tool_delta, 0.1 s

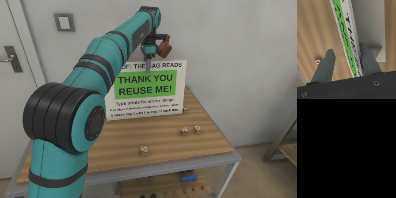R 10 349 782, 0 100 0, -21 0 98, 43. Camera 631, 3 56 83, 100 -5 0

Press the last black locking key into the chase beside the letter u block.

R501538511500500500499
